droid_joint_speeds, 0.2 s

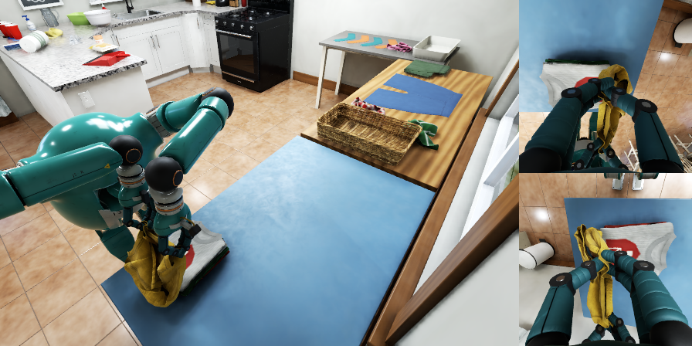R joints 143 47 -86 113 118 -91 -3, 374 -32 999, 2 -16 -99, -11 98 -16, 0, tips 0 -10 145, 12 2 146, -12 4 147. L joints 139 44 -92 84 -61 78 -17, 520 -18 1002, 3 -15 -99, 11 -98 15, 0, tips 0 5 145, 12 4 144, -12 -7 148. Torso joints 387. Base. Camera 924 -130 1574, -52 54 -66, 74 68 -3

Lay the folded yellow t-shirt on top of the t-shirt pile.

[0.01, -0.27, -0.04, -0.12, -0.03, -0.02, 0.12, 1.00, 0.000, 0.000, 0.000, 0.000, 0.000, 0.000, 0.000, 0.000, 0.000, -0.08, 0.27, 0.01, 0.32, -0.07, -0.17, 0.03, 1.00, 0.000, 0.000, 0.000, 0.000, 0.000, 0.000, 0.000, 0.000, 0.000, 0.000, 0.000, 0.000, 0.00]
